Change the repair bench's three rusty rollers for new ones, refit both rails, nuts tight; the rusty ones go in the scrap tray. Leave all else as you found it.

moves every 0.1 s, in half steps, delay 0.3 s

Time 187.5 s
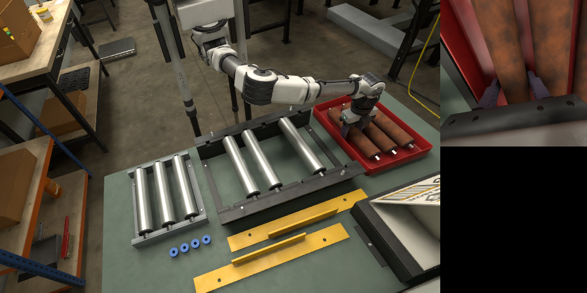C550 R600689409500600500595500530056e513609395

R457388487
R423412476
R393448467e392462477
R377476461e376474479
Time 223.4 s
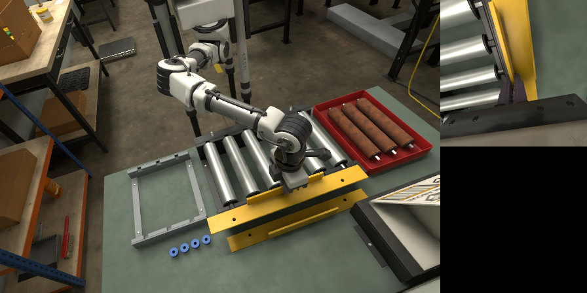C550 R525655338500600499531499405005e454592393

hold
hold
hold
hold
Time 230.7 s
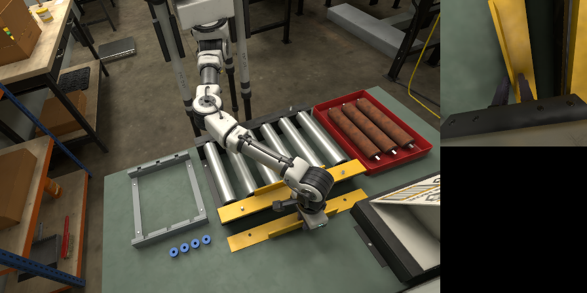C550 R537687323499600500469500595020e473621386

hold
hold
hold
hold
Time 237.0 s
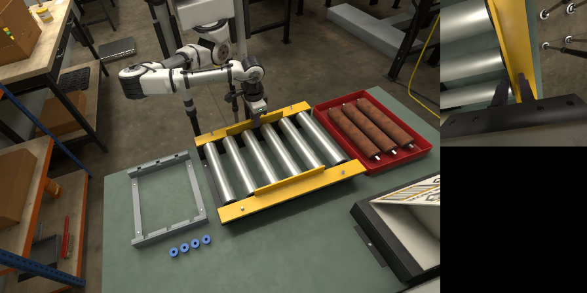C550 R509665412500600500469500595021e418602408

R469440431e474494525
R455472402e471514522
R446492385e472524518
R445500384e480522512
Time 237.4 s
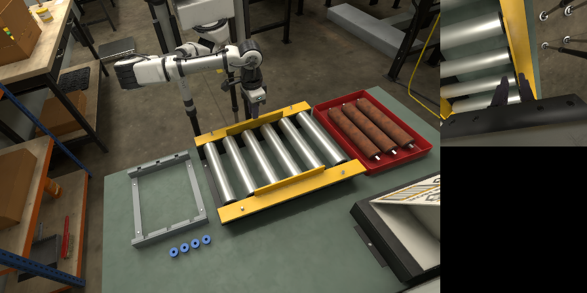C550 R507649409500600499469501595022e417595411

R445502384e489518506
R446502385e499514499
R446502385e503512494
R445502384e508512488
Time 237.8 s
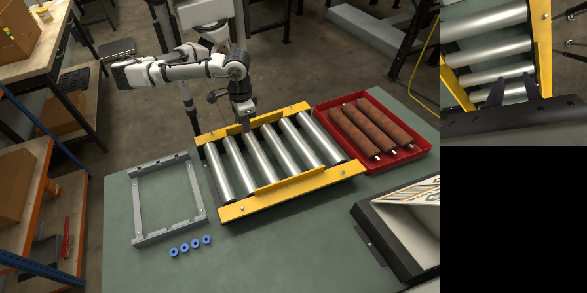C550 R497645387500600500469500595037e411599415

R446502382e517506483
R446502382
R445502384
R445502384
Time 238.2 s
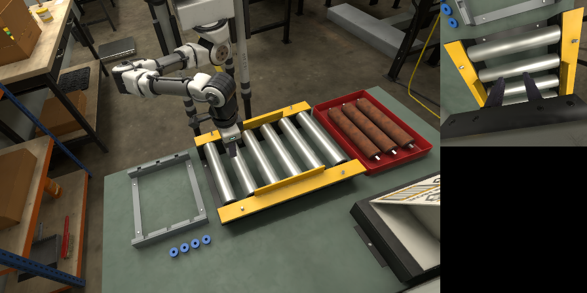C550 R485645364500600501469499595037e411602414

R446504382e543502464
R446508385e549496463
R451530392
R457558406
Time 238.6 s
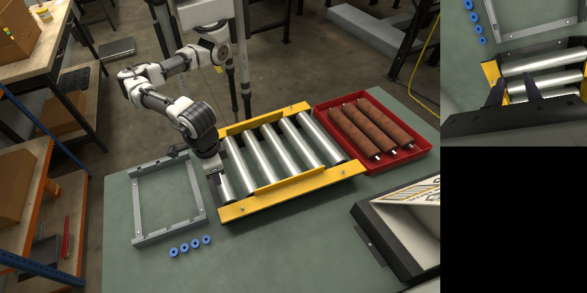C550 R474645340501600501469499595037e417604408

R471592434
R485610464e512552487
R494610486e500552494
R498598496e496548499
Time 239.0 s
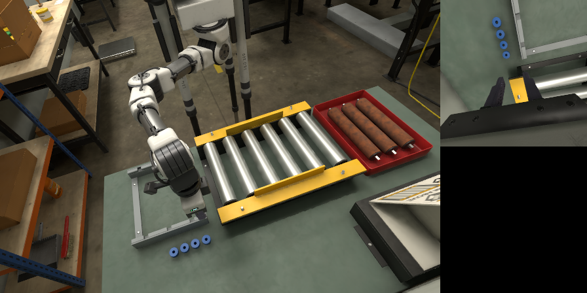C550 R462653317501600501469499595037e429609399

R500580500e494540503
R500562500e496530504
R500534500
hold
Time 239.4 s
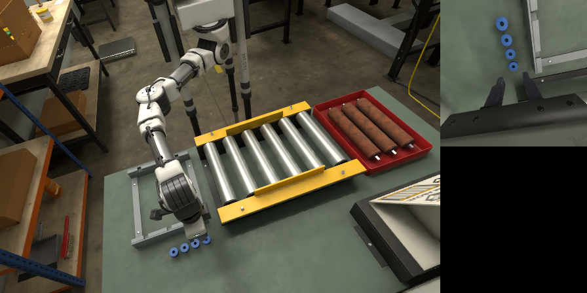C550 R461675314500600501469499595037e429619398

hold
hold
R501524501
R501546501
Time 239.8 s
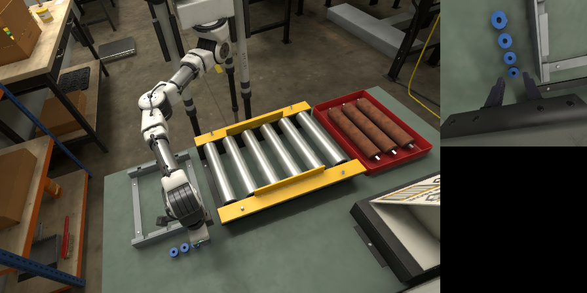C550 R461681314500600500469500595037e429621398

R503550500
R503534500
R501518501
R500508500
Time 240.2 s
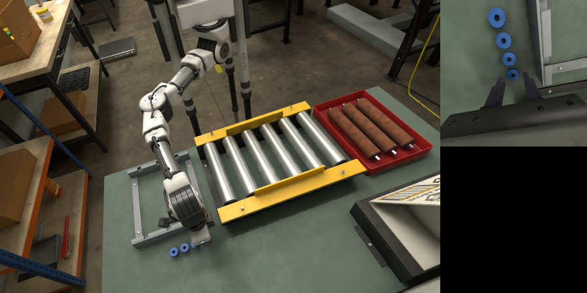C550 R461687314500600500469500595037e429625398

hold
hold
R500500500500500500484
hold
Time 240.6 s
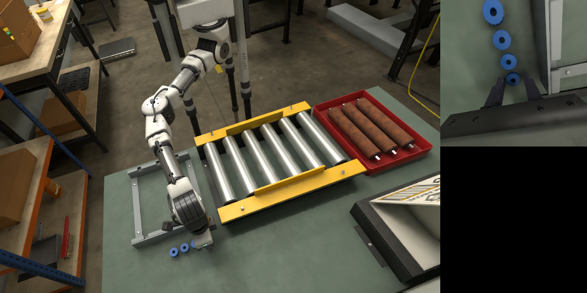C550 R461690314500600500469500595037e429626398

hold
hold
hold
hold
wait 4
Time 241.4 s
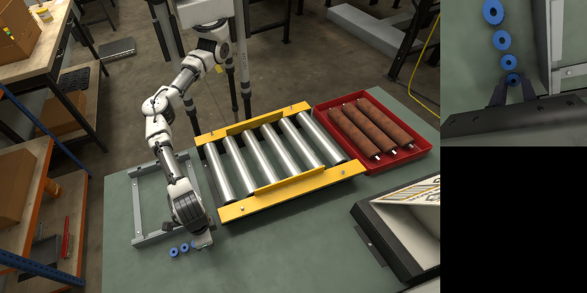C550 R461690314500600500469500595027e430626398

R500468500
R500434500500498500500e496460499
R499406501500482500500
R499398501500460500500
R506396503500436500500
R516404507500416500500e506452500
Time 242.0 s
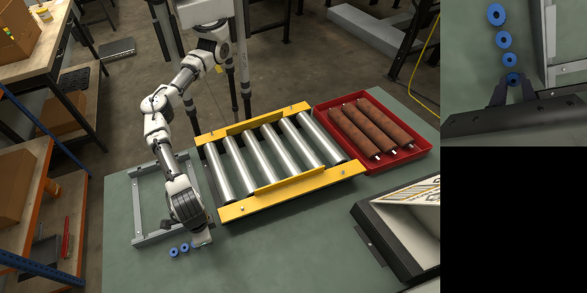C550 R462684314500600500469500595026e429623398

R537418516500406500500e510454496
R554434524500406500500e508462500
R572458532500406500500e510478498
R583478538500406500500e513494493
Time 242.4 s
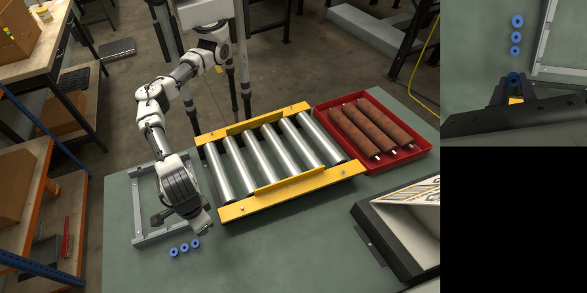C550 R463663315500600500433500574026e429613399

R584490539500410500500e514500491
R579498536500416500500e515504490
R566500529501428499500e517502491
R550500523501444499500
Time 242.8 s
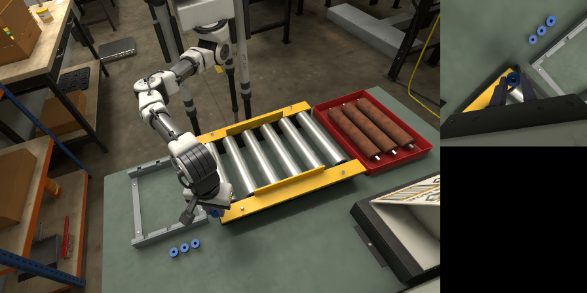C550 R477653321500600500401500515026e431607398

R529502513500470500500
R511500505500490500500
hold
hold
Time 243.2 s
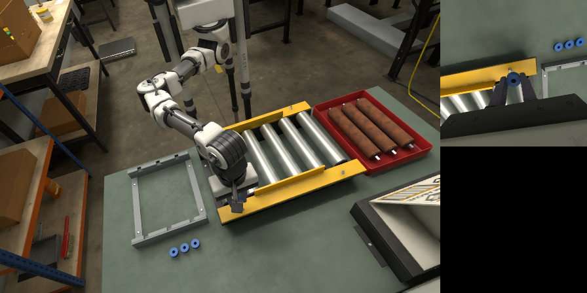C550 R492653328500600500408500460026e434608396

R497518500
R497534503
R497540503
R499534501
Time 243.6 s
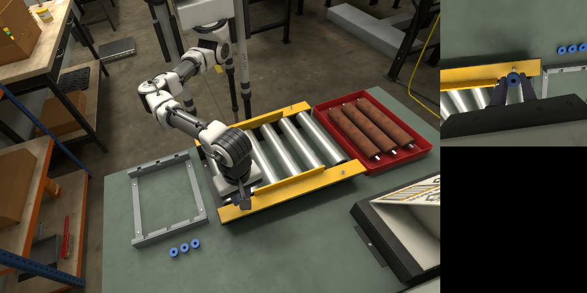C550 R492653328500600500409500459026e434608396

R500526500
R500520500
R500516500
R500514500e500498500
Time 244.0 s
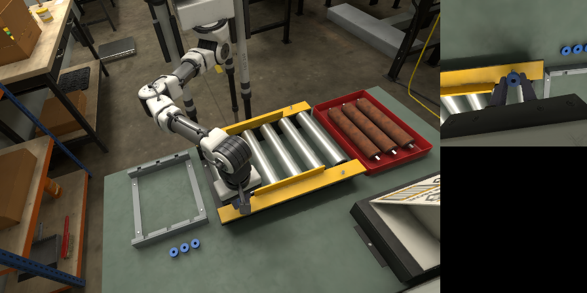C550 R492660328500600500409500459026e433612396

R500514500
R501514501
R501510501
hold
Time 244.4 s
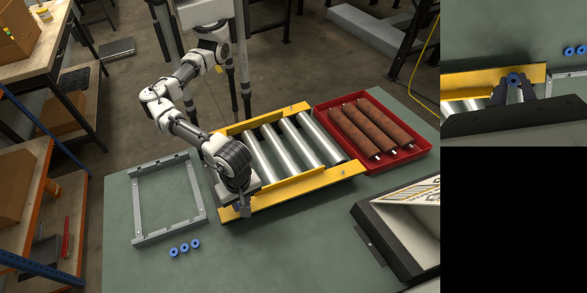C550 R492663328500600500409500459026e433614396

hold
R501504501500544500490
R501504501500588500500
R501504501500614500500e501496499
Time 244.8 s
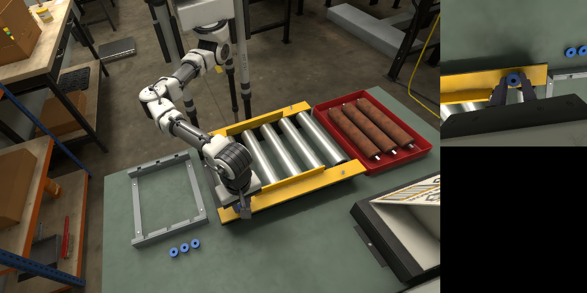C550 R492665328500600500409500459026e433614396

R501504501501622499500
R499504501501626499500e501494499
R499504501501626501500
R499504501503626500500
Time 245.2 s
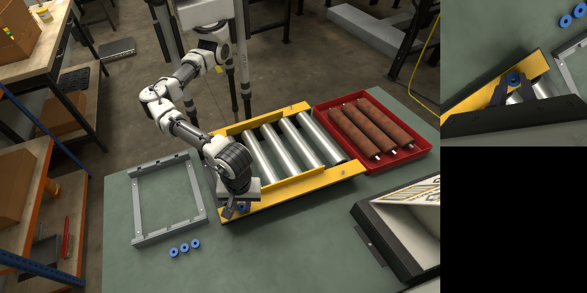C550 R492665328500600500402500519026e433614396

R499504501501626499500e496500502
R499504501500626500500
R499504501501626501500e499496501
R497504503503628500500
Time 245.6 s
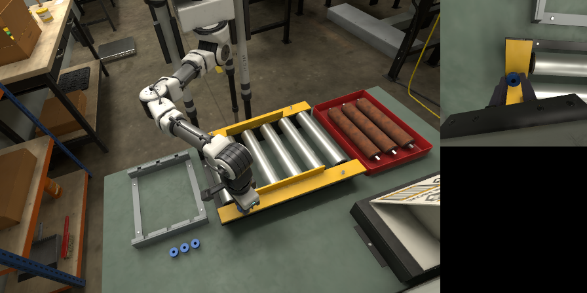C550 R492665328500600500453500589026e433614396

R497504503503628500500e499494501
R499504504501626501500
R499504504501626501500e497496503
R499504504503626500500e497498503
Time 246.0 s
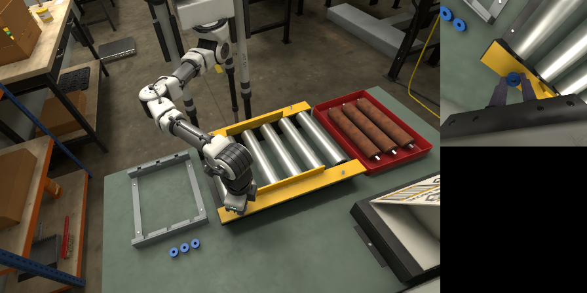C550 R492665328500600499541500591026e433613396

R499504504503626500500
R500504506503626500500e499496501
R500504506501626499500
R502504504501626499500e499494501
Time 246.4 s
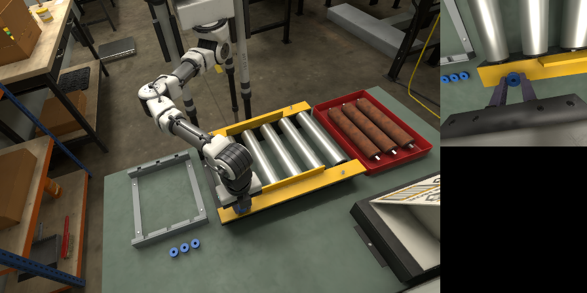C550 R492665327500600499597500526026e433612396

R502504504501626499500
R502504504501626499500e500494500
R504504504501626499500e503488500
R504504504501626499500
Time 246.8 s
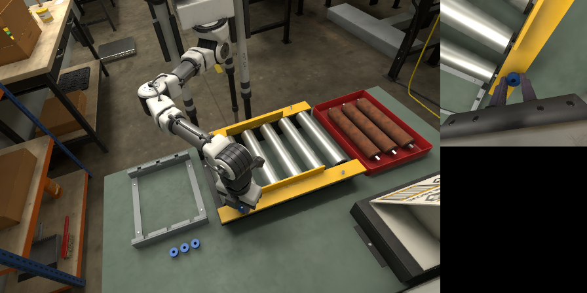C550 R492665327499600499580500440026e433611396

R503504503501622499515
R504504501501606499509e497498503
R504504501500574497500
R504504501500504497500
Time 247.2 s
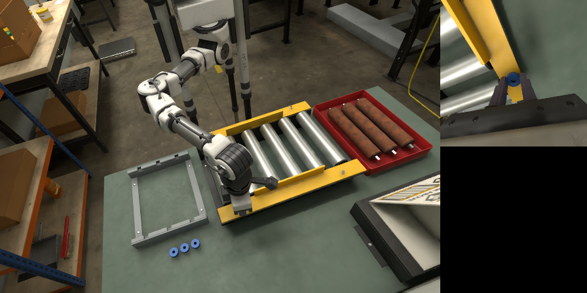C550 R492665328499600500504500400026e434609397

R503502500500434500500e500504500
R500498500500392500500
R500498500500378500500e500502500
R500500500500376500500
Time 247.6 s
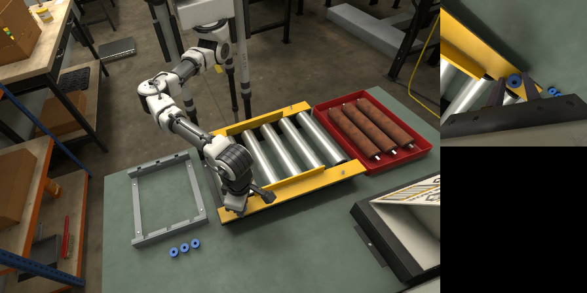C550 R492666328500600500485500401035e433609397

R500500500500374500500e501502499
R500500500500374500500
R500500500500374500500
R500500500501376499500e501504499
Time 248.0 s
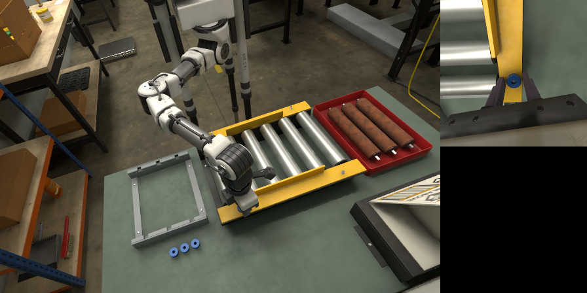C550 R492666328500600500558500418035e433610396

R500500500500376500500
R500500500500374500500
R500500500500374500500e501504499
R500500500500376500500
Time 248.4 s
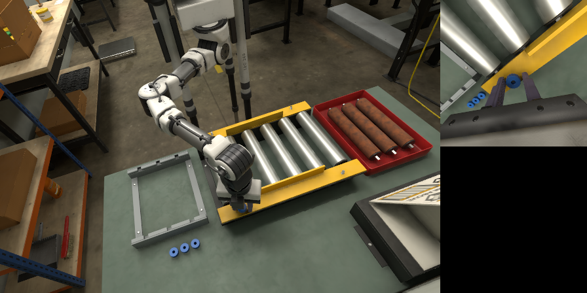C550 R492666328500600500600500494035e433611396

R500498500500376500500e499502501
R500500500500374500500
R500500500500374500500e500502500
R501502501500374500500
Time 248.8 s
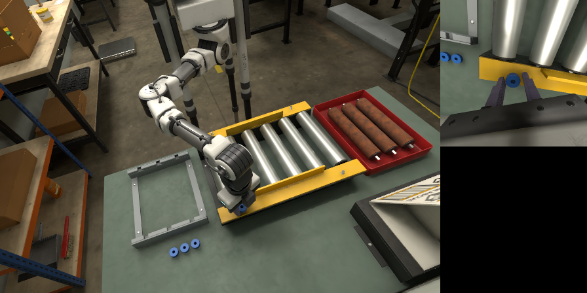C550 R492666328500600500567500575035e433612396

R500500500499376499500e500498500
R500500500499376499500
R499500499500376500500e500502500
R500498500500374500500
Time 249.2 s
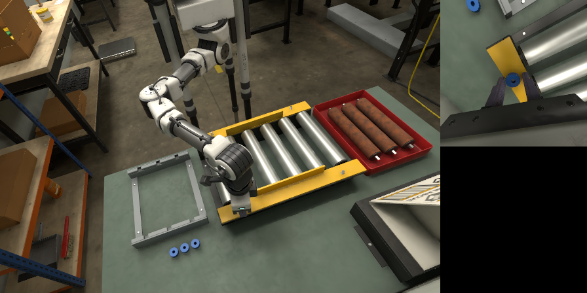C550 R492666328500600500472500596035e433613396

R500500500500374500500e500500500
R500502500500374500500
R500500500500378500480e499502501
R501500501499396499500
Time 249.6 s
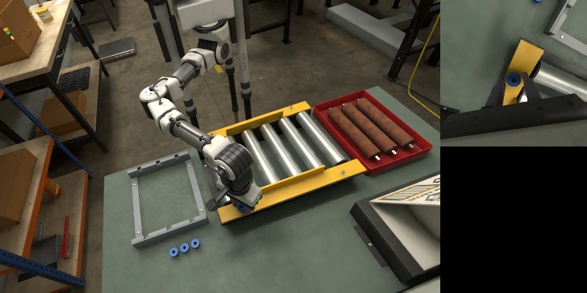C550 R492665328500600500412500548035e433614396

R500498500499428499500
R500500500500498500500e499498501
R500500500500568500500e499492501
R503500500500608500500
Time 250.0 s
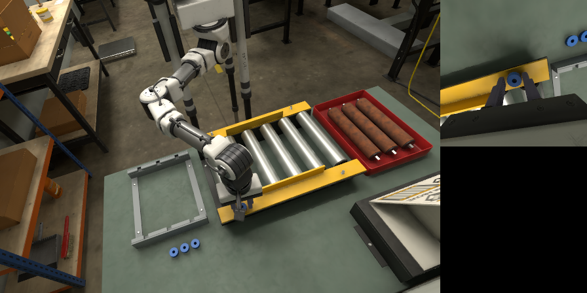C550 R492665328500600500404500471035e433615396

R503500500500622500500e500500500
R503500500500626500500e503496500
R501500501500626500500
R500500500501626499500e500498500
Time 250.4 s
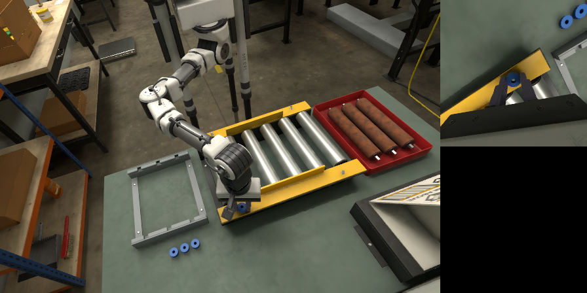C550 R492665328500600500402500518026e433614396

R500500500501626499500
R501502501500626500500e500496500
R501502501501626501500
R501502501503626500500e501490501
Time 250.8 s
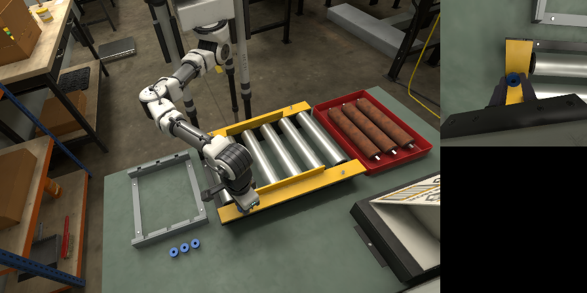C550 R492665328500600500464501593026e433614396

R500502503501624499500
R500502503500624500500
R500500503503626500500e500496500
R500500503501626499500
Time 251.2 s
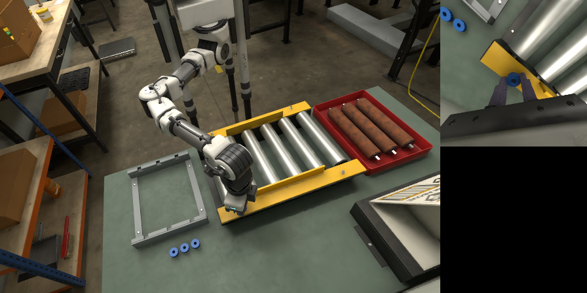C550 R492665328500600499541501591026e433613396

R502502504501624499500e501492499
R502502504501624499500
R502502504501626499500
R502502504501626499500e501494499
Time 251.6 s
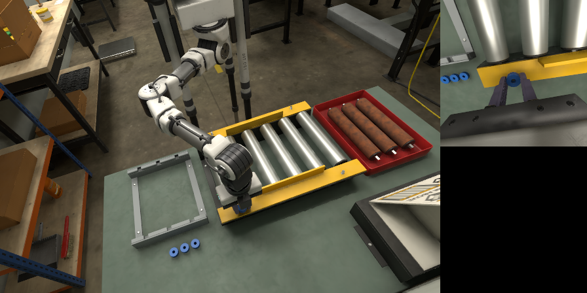C550 R492666327500600499597500525026e433612396

R502502504501626499500
R503502503501624499500e499494501
R503502503501624499500
R503502503501624499500e497494503
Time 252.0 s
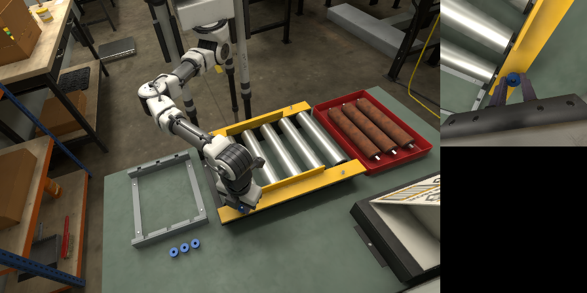C550 R492666328499600499573500431026e433610396

R503502503501622499515
R503502503501604499508e500490503
R504502501499580499500
R504502501499546499500
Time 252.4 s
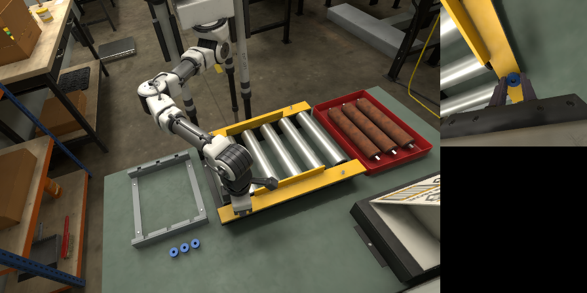C550 R492666328499600500503500400026e433609396

R500498500500518500500
hold
hold
hold
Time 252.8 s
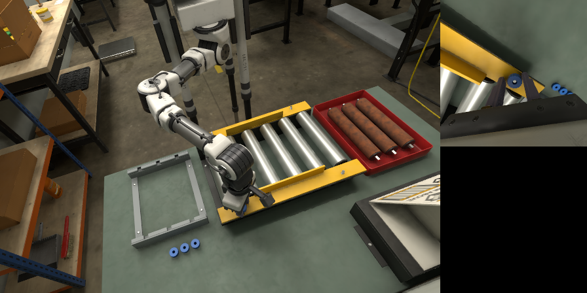C550 R492666328500600500456500410034e433608397

hold
R500500500500456500500
R500500500500410500500e497508500
R500500500500386500500
R500500500500380500500e500502500
R500502500500376500500
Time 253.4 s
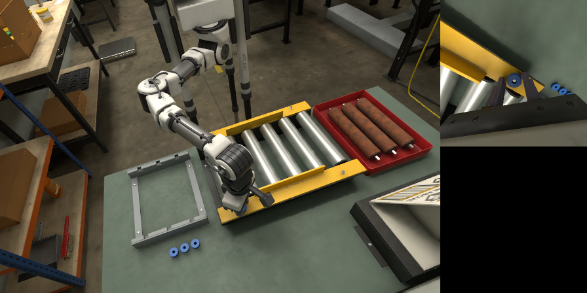C550 R492666328500600500466500406034e434608397

R500500500500374500500e501504499
R500498500501374499500
R500500500500374500500e500504500
R500500500500376500500
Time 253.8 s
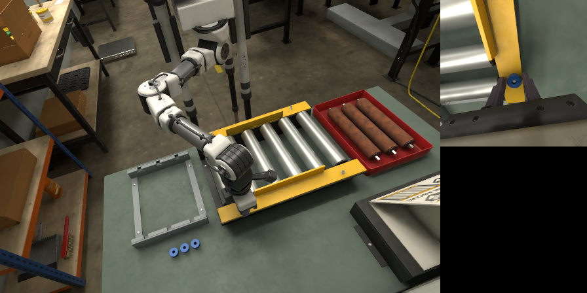C550 R492666328500600500548500412034e433610396

R500500500500376500500e501502499
R500500500500374500500
R500500500500374500500e501502499
R500502500500374500500
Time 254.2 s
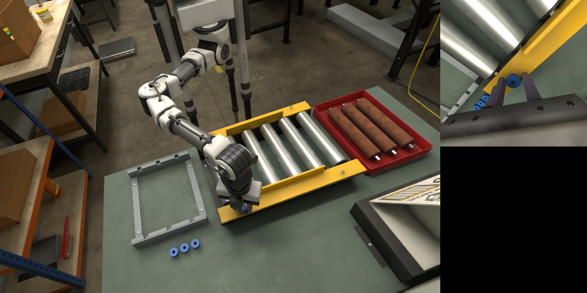C550 R492666328500600500599500483034e433611396

R500500500500376500500e501502499
R500500500500376500500
R500498500500374500500e500502500
R500500500500374500500
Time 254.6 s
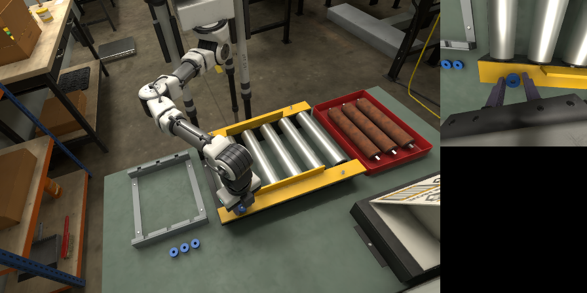C550 R492666328500600500574500567034e433612396

R500500500500376500500e500502500
R500502500499376499500
R500500500499374499500e500498500
R500500500500374500500
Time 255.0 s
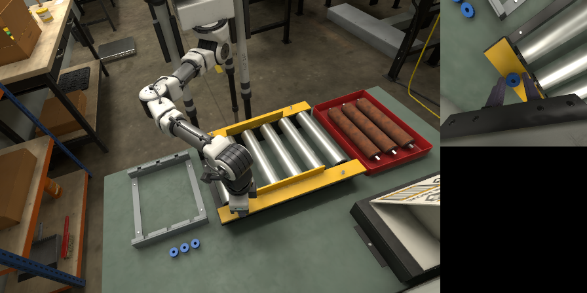C550 R492666328500600500494500600034e433613396

R500498500500376500500e500502500
R501500501500376500500
R500502500500378500480e499502501
R500502500500394500500
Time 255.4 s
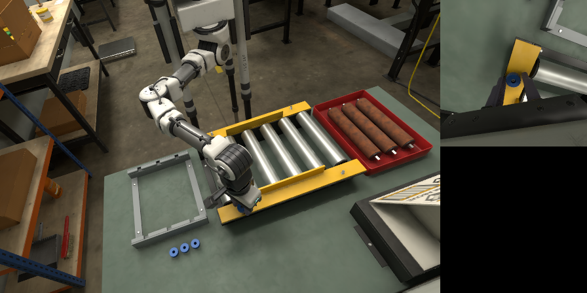C550 R492666328500600500418500557034e433614396

R500498500499426499500
R500500500500498500500e497496503
R500500500500568500500e499494501
R503500500500610500500
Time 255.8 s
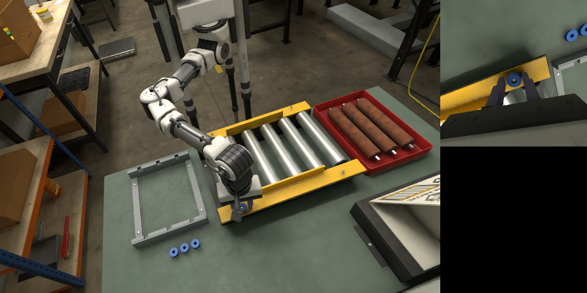C550 R492666328500600500403500477034e433615396

R503500500500622500500e499500501
R501500501500626500500e500496500
R501500501500626500500
R500500500500624500500e500498500
